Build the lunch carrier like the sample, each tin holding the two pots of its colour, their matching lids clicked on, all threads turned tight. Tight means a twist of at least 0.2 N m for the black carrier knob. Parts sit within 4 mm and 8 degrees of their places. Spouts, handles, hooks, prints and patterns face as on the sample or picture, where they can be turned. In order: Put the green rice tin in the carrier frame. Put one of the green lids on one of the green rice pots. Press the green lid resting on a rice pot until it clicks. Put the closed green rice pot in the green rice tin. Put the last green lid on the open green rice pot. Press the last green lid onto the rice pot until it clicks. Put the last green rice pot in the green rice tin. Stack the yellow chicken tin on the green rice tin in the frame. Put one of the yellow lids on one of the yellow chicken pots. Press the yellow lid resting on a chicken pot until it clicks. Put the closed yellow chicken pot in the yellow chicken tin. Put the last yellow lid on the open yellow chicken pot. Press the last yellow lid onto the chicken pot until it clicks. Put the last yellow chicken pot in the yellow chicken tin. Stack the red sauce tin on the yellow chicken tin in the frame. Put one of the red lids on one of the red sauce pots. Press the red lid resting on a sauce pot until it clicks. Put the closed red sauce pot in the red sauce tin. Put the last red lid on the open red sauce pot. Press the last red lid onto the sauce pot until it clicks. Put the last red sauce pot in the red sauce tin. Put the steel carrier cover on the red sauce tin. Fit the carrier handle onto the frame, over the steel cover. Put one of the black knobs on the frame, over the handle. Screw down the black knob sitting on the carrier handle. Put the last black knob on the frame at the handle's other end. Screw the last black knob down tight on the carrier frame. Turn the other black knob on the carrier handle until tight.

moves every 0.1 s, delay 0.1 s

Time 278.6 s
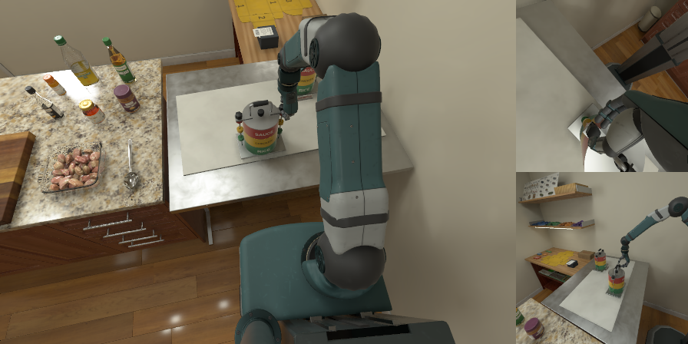C563 R523672407478580556529560425025t515527624i524567625m506567625e530559328 E496562

R507500506500450500500
R505500507500449500500
R503500508500449500500
R502500509500449500500
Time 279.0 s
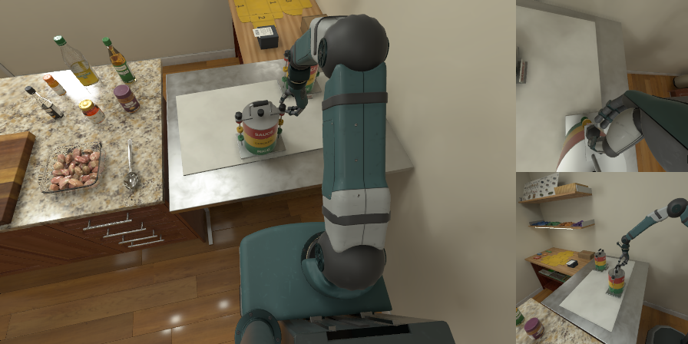C563 R524672408447580529570560461025t515527624i524567625m506567625e533560329 E496562

R501500509500448500500
R499500509501447500500
R497500509501446500500
R495500509500445500500
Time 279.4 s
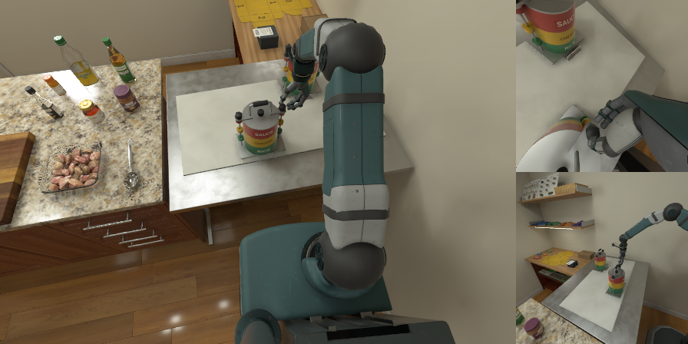C563 R524672410441580486578560519025t515527624i524567625m506567625e535566333 E496562

R493500508500445500500
R492500506500444500500
R491500504500443500500
R490500502500443500500
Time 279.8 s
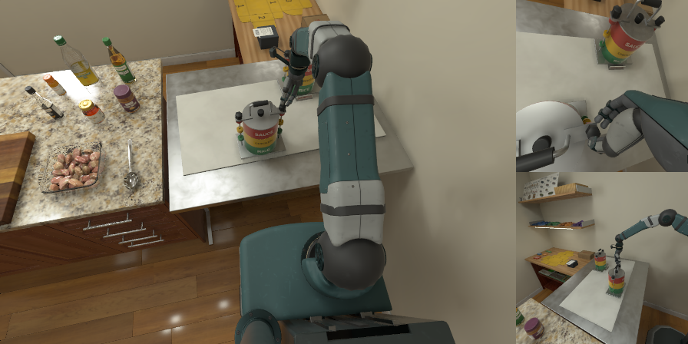C563 R523672412469580448542560568025t515527624i524567625m506567625e534574337 E496562

R490500501501443500500
R490500498500442500500
R490500496500442500500
R491500494500442500500
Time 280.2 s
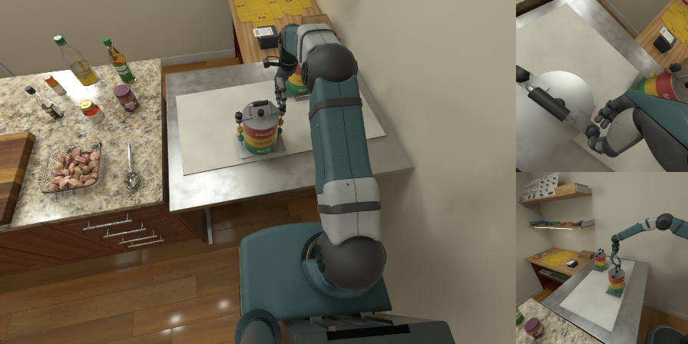C563 R521672412516580442479560577025t515527624i524567625m506567625e530578339 E496562

R493500493500446500500t500504500i500496500m500495500
R498502494500465500500
R502503497500490500500t500504500i500496500m500495500
R506503501500521500500t500504500i500496500m500495500
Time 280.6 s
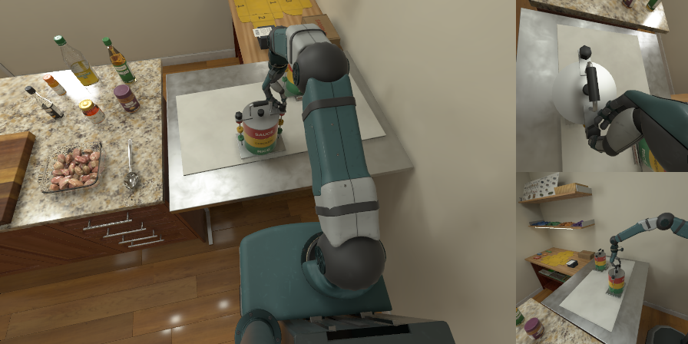C563 R519673411550580466434560545020t515529624i524565625m506564625e526577338 E496562

R507502504500544500500i500496500m500499500
R510501504499556500500t500503500i500496500
R511501502499559500500t500503499i500499499m500497499
R511501500500559500500t501504499i499498499m500496499
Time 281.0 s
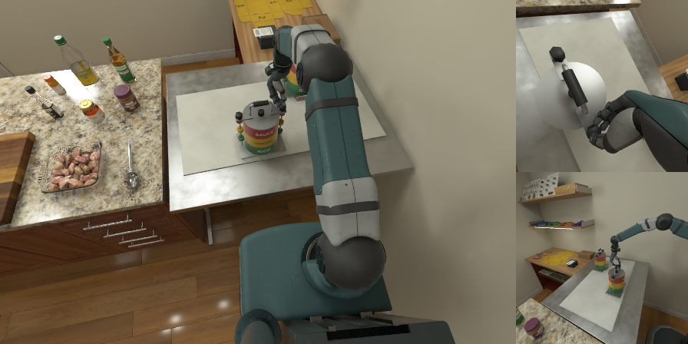C563 R521673411529580447462560570014t515533624i524561626m506563625e529578339 E496562

R511501498500559500500i499498499
R510501496500559500500t500502499
R509500494500559500500
R506500493499557500500
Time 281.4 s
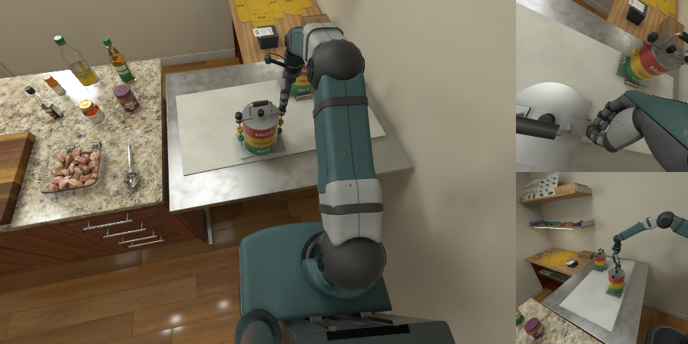C563 R523673411481580443526560576010t516537623i523561625m506562625e533575338 E496562

R505501492499557500500
R503501491500556500500
R502500490500555500500
R500500490499554500500
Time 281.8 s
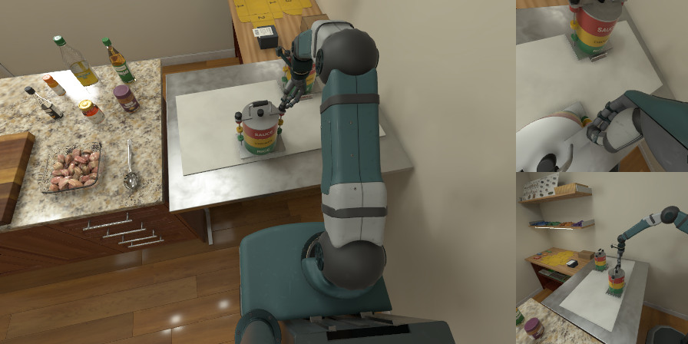C563 R524673410446580474572560535009t516537623i523561625m506562625e535568334 E496562

R498500491499554500500
R496500492500554500500
R495500493500553500500
R494501494500552500500
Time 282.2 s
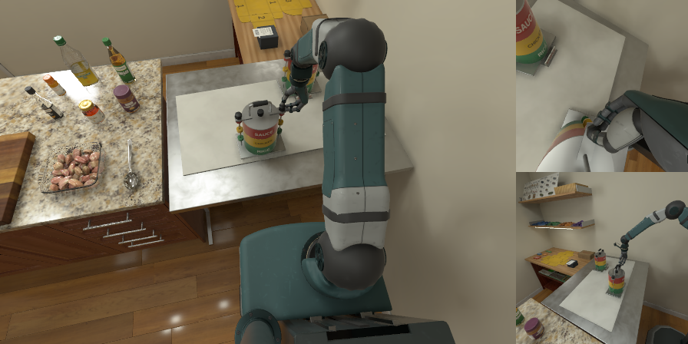C563 R524673408442580518576560477009t516537622i523561625m506563626e533562330 E496562

R493501495499551500500
R492500497500551500500
R492500498500548500500
R494498498500531500500t500497501i500501500m500498499
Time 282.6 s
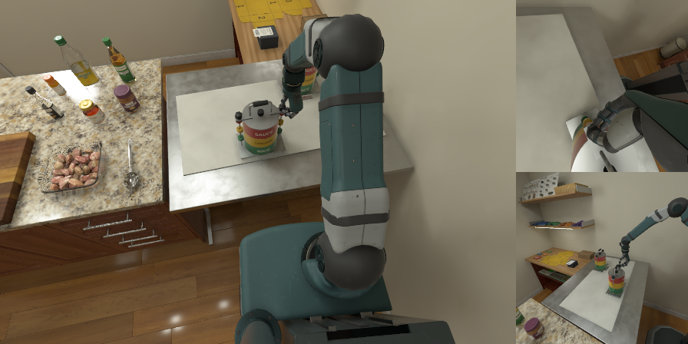C563 R523673407468580551542560432009t516537622i523561625m506563626e530560329 E496562

R499497498500514500500t500492501i500504500m500502499
R501497499t500490502i500506501m500505500
Rt500492501i500505500
hold
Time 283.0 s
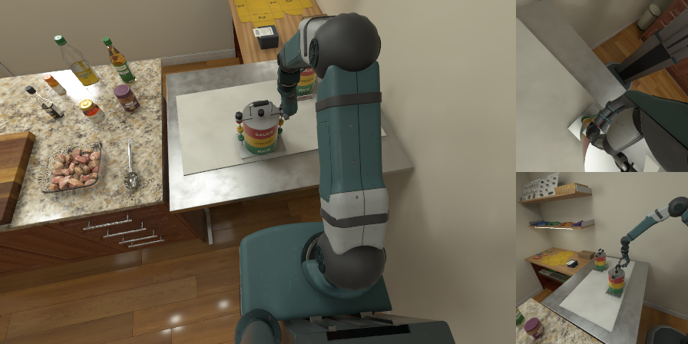C563 R523672406484580558521560423018t515531624i523565625m506564625e529559328 E496562

hold
hold
hold
R504500501500480500500
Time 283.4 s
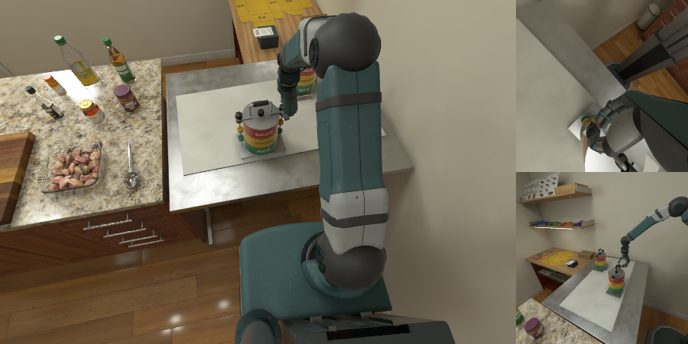C563 R523672406484580558521560423025t515527624i523567625m506567625e529559328 E496562

R507501503500460500500
R508500505500451500500
R506500507500450500500
R505500508500450500500
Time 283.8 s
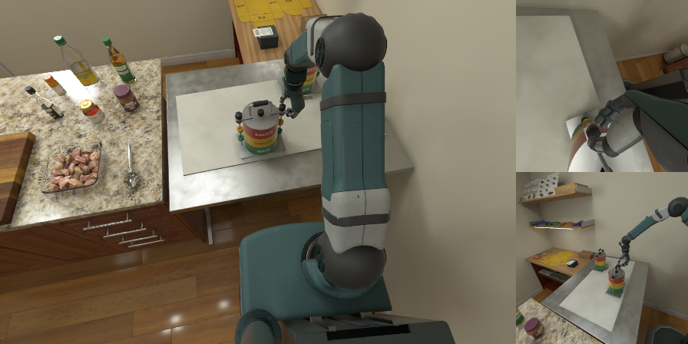C563 R524672407457580542557560444025t515527624i523567625m506567625e532559328 E496562

R503501508500449500500
R502500508500448500500
R501500509500448500500
R499500509500447500500
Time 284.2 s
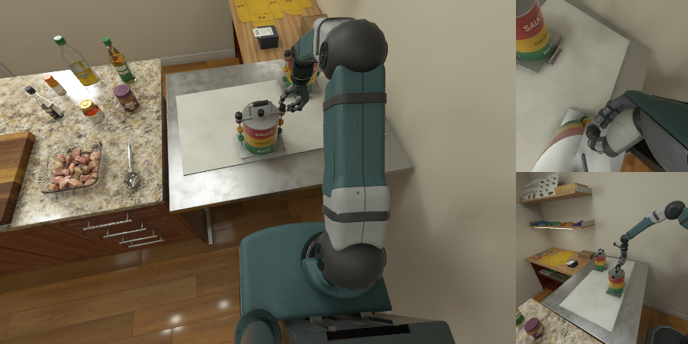C563 R525672409440580502580560496025t515527624i523567625m506567625e535563331 E496562

R497500509500446500500
R495500509501445500500
R494500508501445500500
R492500506500444500500
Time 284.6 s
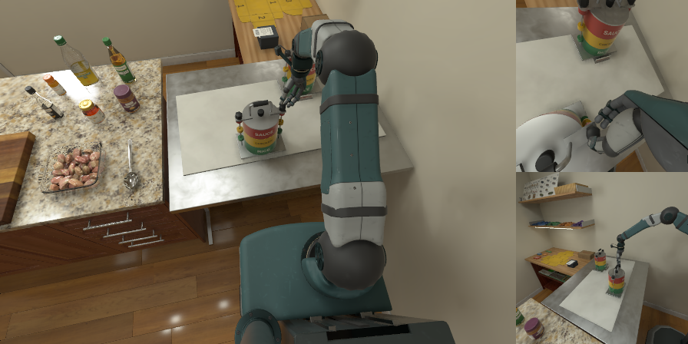C563 R524672411455580460560560553025t515527624i523567625m506567625e535570336 E496562

R491500504500443500500
R490500502500443500500
R490500500500442500500
R490500498500442500500
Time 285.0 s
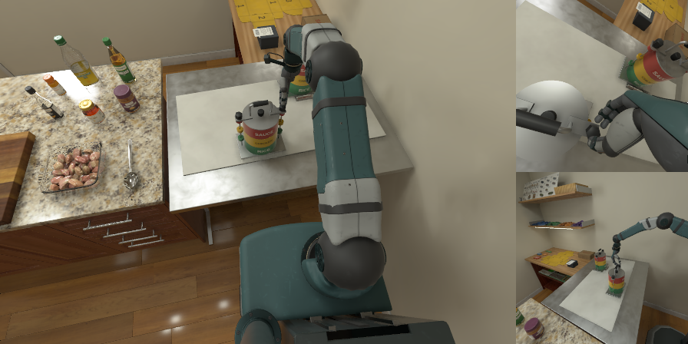C563 R522672412497580440503560580025t515527624i523567625m506567625e532577339 E496562

R490500497500442500500
R491500495500442500500
R493500493500446500500t500504500i500496500m500495500
R498501494500465500500
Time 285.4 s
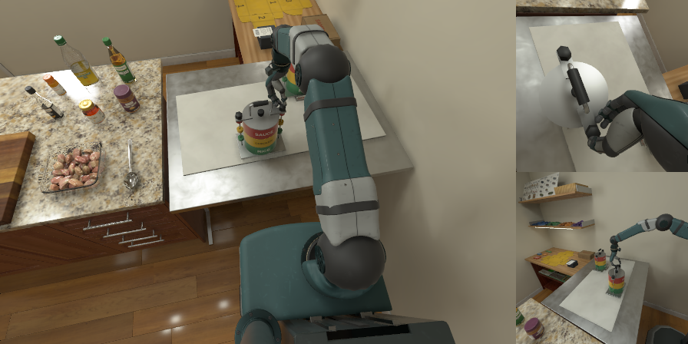C563 R520672411542580457444560557025t515527624i523567625m506567626e527578339 E496562

R502503497500490500500t500504500i500496500m500494499
R506503501500521500500t500504500i500496500m500495499
R507502504500544500500i500496500m500499500
R509501504500556500500t500503500i500496500
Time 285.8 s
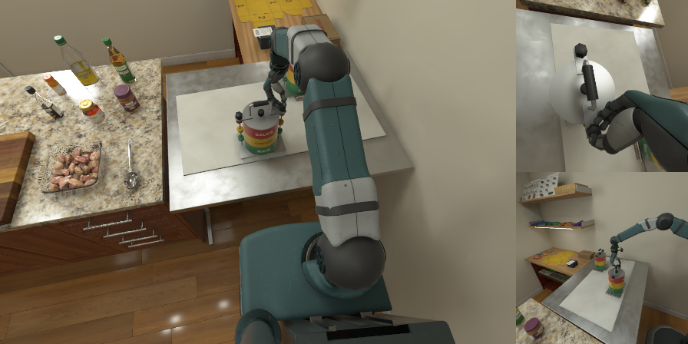C563 R520673411543580458443560556015t516532624i523562625m507563625e527577338 E496562

R510500502500559500500t500503499i500499500m500497499
R511500501500559500500t500504498i500499499m500496498
R510500499500559500500t500503499
R510500497500559500500
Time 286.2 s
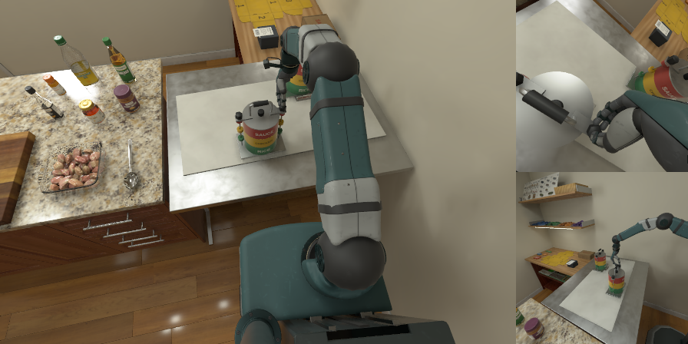C563 R522673411499580440501560580011t516536623i524561625m507563625e531577339 E496562

R509499495500558500500
R507500494499557500500
R505500493499557500500
R504500492500556500500
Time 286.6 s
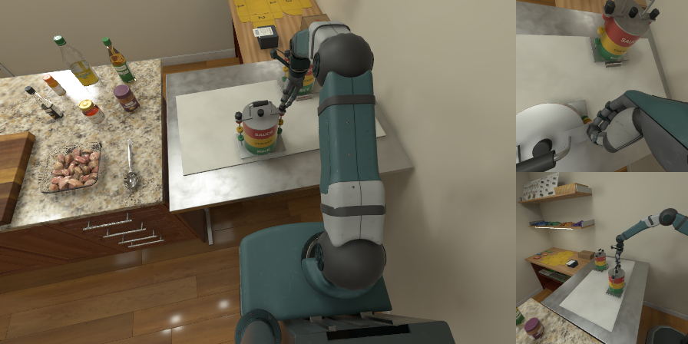C563 R523673411456580459559560554010t516536623i524561625m507563625e534572336 E496562

R502500491500555500500
R501500491500554500500
R499500491500554500500
R497500491499553500500
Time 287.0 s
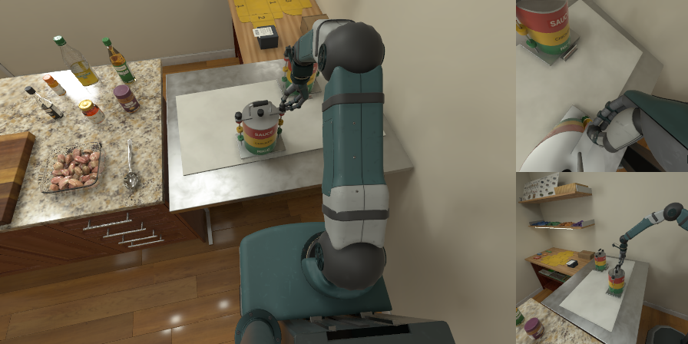C563 R524673409440580502580560499010t516537623i524561625m507563625e535565332 E496562

R496500492499552500500
R495500494500552500500
R493500495500552500500
R492500496500551500500
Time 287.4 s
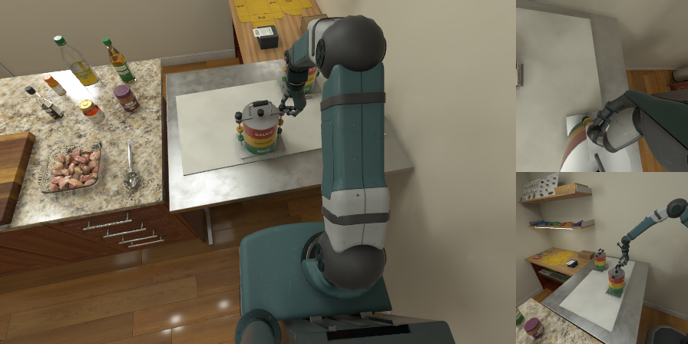C563 R523673408456580541558560446010t516537623i524561625m507563625e532561329 E496562

R492499497500548500500
R495498497500532500500t500498500i499501500m499498499
R498497497t500493501i500504500m500502500
R500497498t500490501i500506500m500505500
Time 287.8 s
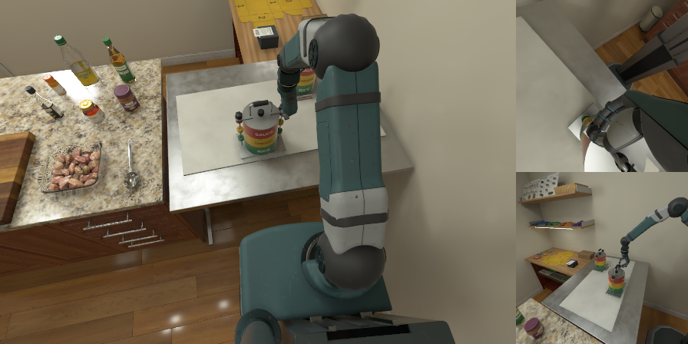C563 R522673407483580558522560423011t516536623i524562625m506562624e529559328 E496562

R501498499m500505501
Ri500503501
hold
R501500501500497500500
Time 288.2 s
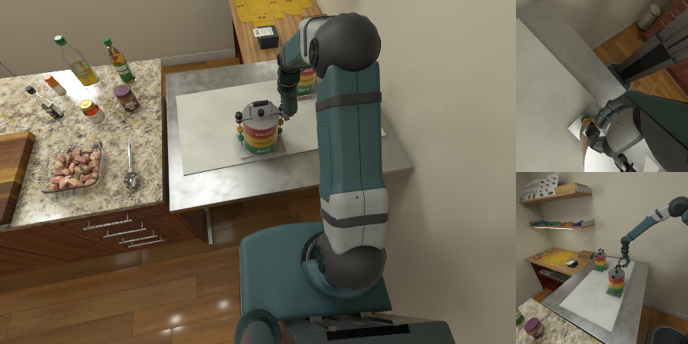C563 R523672406483580558522560423025t515527624i524568625m506567625e529559328 E496562

R504500502500481500500
R507500503500463500500
R508500505500453500500
R507500506500450500500
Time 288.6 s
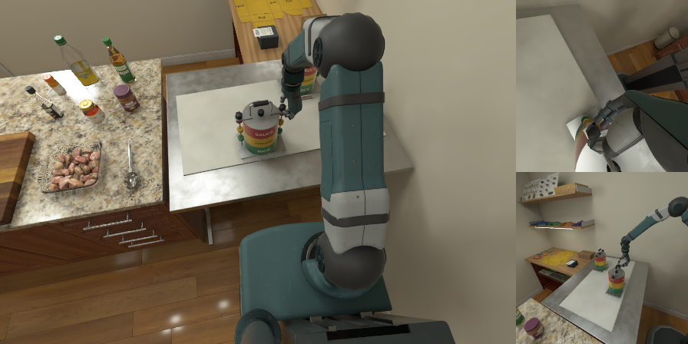C563 R524672407465580549546560435025t515527624i524568626m506567625e531559328 E496562

R505501507500449500500
R503501508500449500500
R502500509500449500500
R501499509500448500500
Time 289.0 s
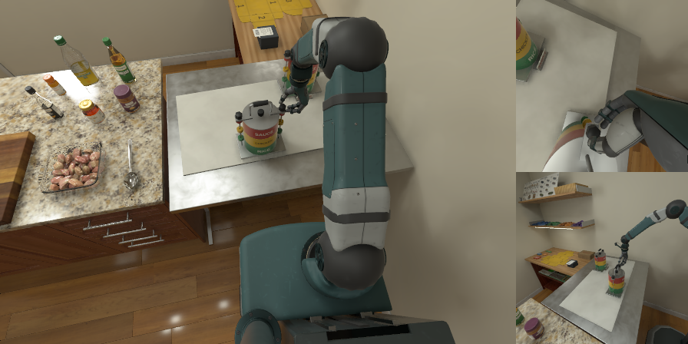C563 R525673409441580514578560482025t515527624i524568626m506567625e534562330 E496562

R499500509500447500500
R497500509500446500500
R495500509501445500500
R493500508501445500500
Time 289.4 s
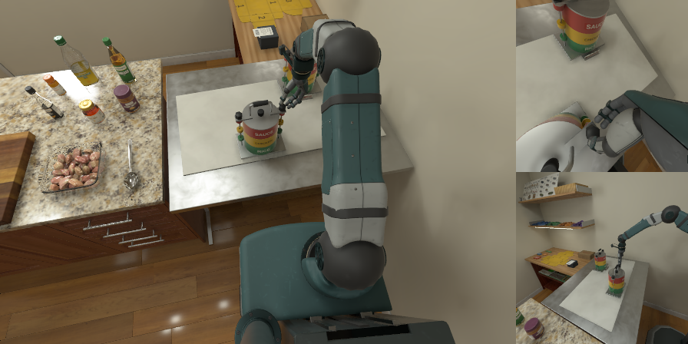C563 R524672411448580469569560540025t515527624i524568626m506567625e535568335 E496562

R492500506500444500500
R491500504500443500500
R490500502500442500500
R490500500500443500500
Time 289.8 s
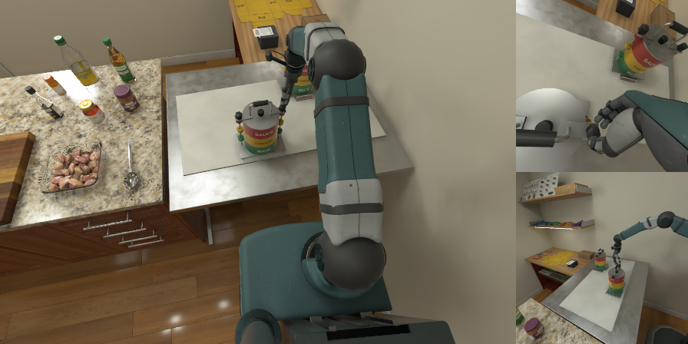C563 R522672412485580442519560577025t515527624i524568626m506567625e533576338 E496562

R490500498500442500500
R490500497500442500500
R491500495500442500500
R493500493500446500500t500504501i500494500m500495500
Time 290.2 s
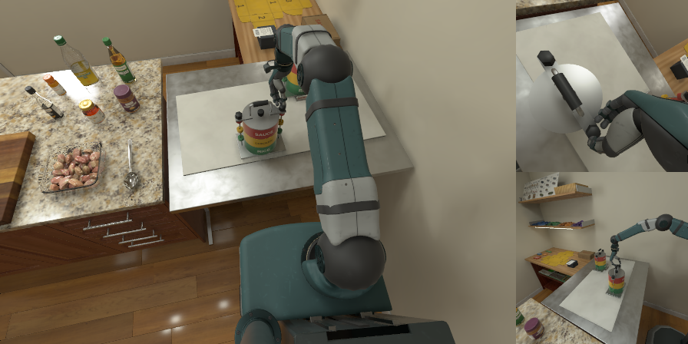C563 R520673412533580449457560567025t515527624i524568626m506567625e528579340 E496562

R498501494500465500500
R502503497500490500500t500505500i500493500m500495500
R506503501500521500500t500506500i500495500m500495500
R508502503500544500500t500507498i499496499m500497499
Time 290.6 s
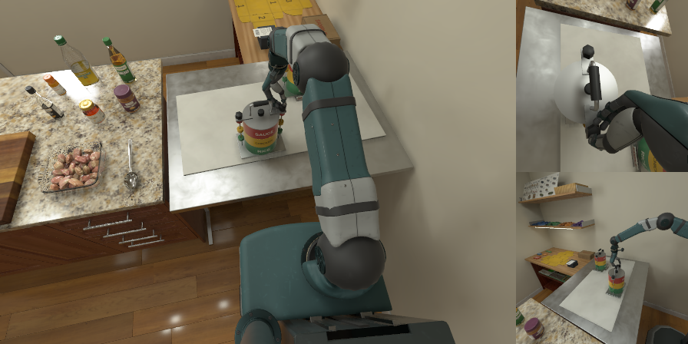C563 R520673411549580465435560547016t516531625i524561626m506563625e526577338 E496562

R511502503499557500500
R512502501499559500500
R511501500500559500500i500499499m500497499
R510501497500559500500
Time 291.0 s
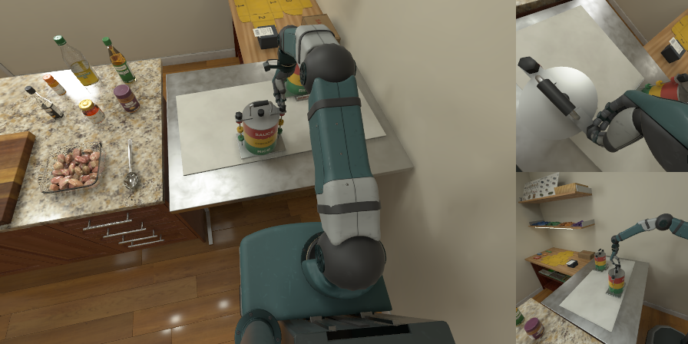C563 R521673411511580441485560579009t516537623i523560625m507563625e530578339 E496562

R510501495499559500500
R509501494499559500500
R506501493500558500500
R505501492500557500500
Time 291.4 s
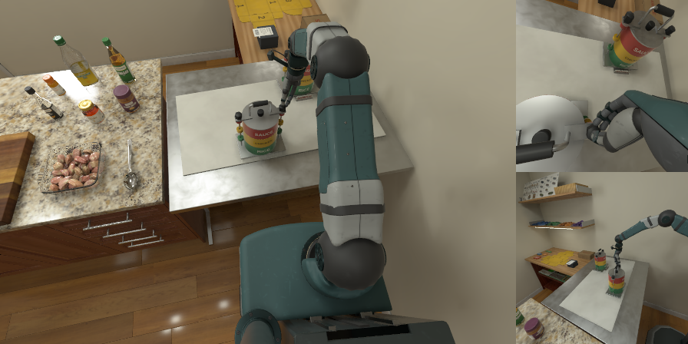C563 R523673411464580452547560565008t516537623i524560625m507563625e533574337 E496562

R503501491499556500500
R502501490499555500500
R500501490499554500500
R498501491500554500500
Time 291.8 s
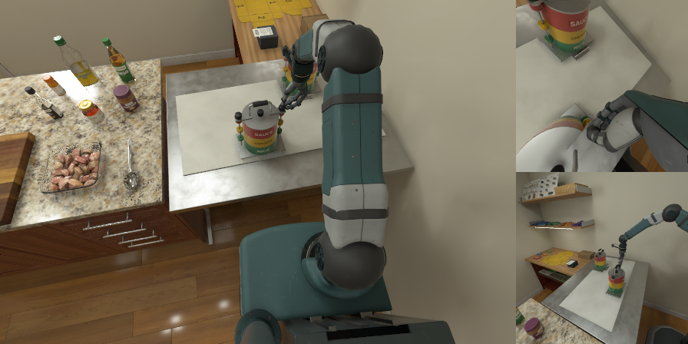C563 R524673410441580490579560514008t516537623i524559625m507563625e535566333 E496562

R496501492500553500500
R494501493500552500500
R493501494499552500500
R492501495499552500500
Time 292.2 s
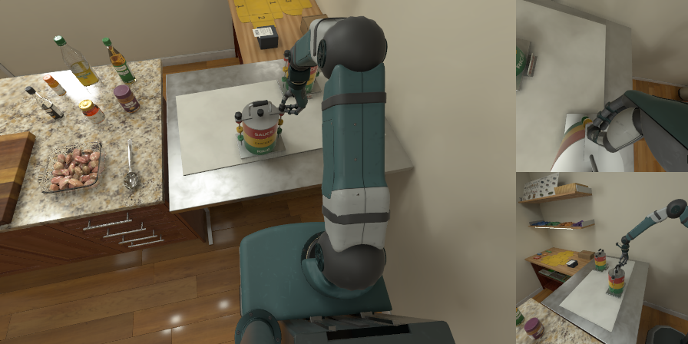C563 R523673408449580533567560458008t516537623i524559625m507563625e533561330 E496562

R492501497500552500500
R492500498500548500500
R494499499500532500500t500497501i500501500m500499500
R499497499t500492501i500505500m500502500
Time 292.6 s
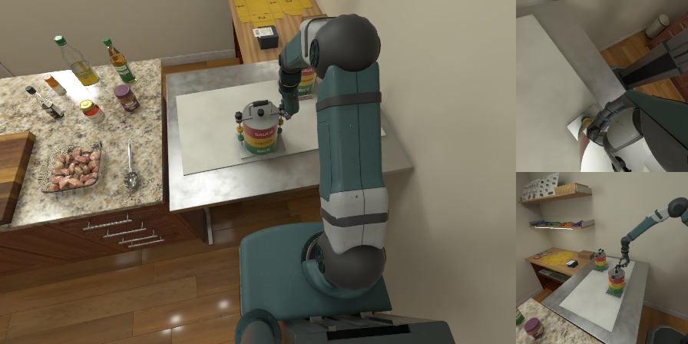C563 R522673407480580557526560424009t516537623i524560625m507563625e530560329 E496562

R501497499t499490501i500507500m500504500
R501499499500501500500t499492501
hold
Rt500498500
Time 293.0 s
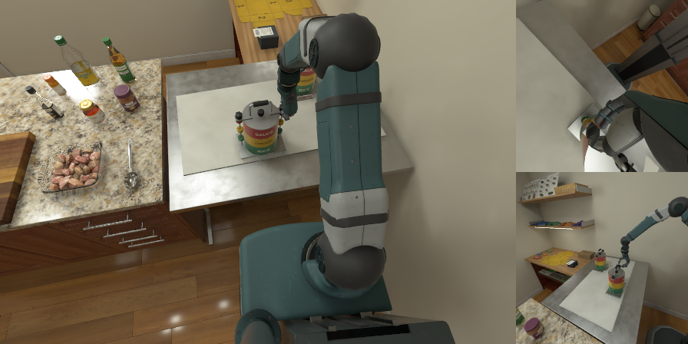C563 R523673406484580558522560423024t515528624i524567625m507567625e529559328 E496562

hold
R501499500
hold
hold
hold
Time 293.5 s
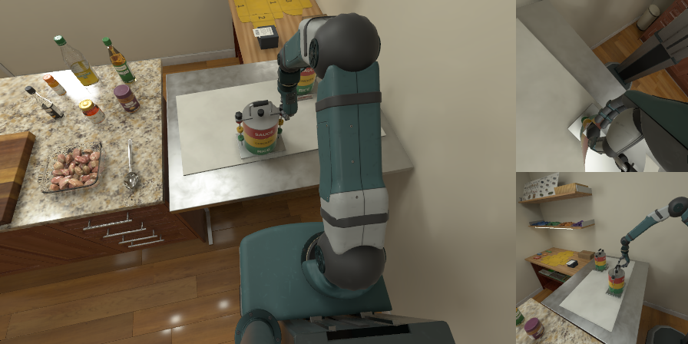C563 R523672406484580558522560423025t515527624i524567625m507567625e529559328 E496562

R502500501500480500500
R506500503500461500500
R508500505500451500500
R507500506500450500500
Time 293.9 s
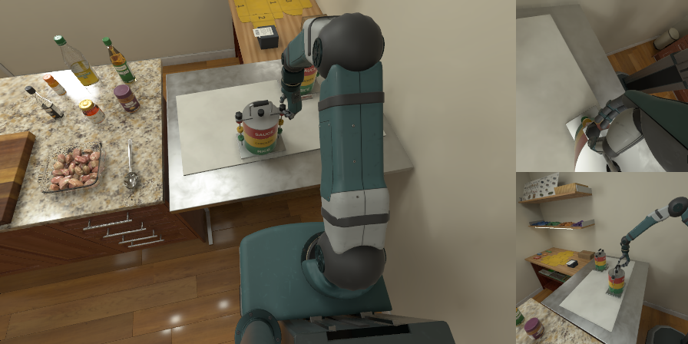C563 R524672407465580549546560435025t515527624i524567625m507567625e531559328 E496562

R505500507500449500500
R504500508500449500500
R502500509500449500500
R501500509500448500500
